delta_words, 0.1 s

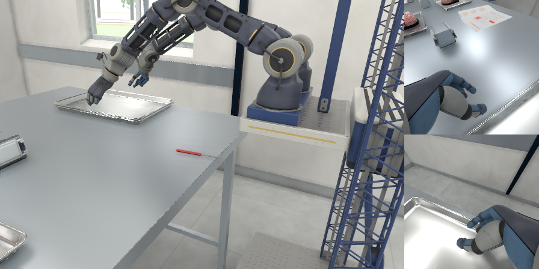R -326 344 1438, -70 72 -4, 34 38 86, 15, tips 12 20 105, 13 58 105, 5 36 63, -8 34 56. L -413 340 1134, -36 80 49, 43 -32 84, 16, tips 12 -19 105, 13 -59 105, 5 -36 63, -9 -34 56. Camera 436, 1 38 92, 100 -4 0

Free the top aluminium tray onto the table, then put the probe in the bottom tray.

R left 7 down 9 near 3 tipnear 1 tipright 2t500500499i500500500m500500500r500500500 L left 16 down 13 away 23 ccw 3 close 1t500500500i500500500m500500500r500500500
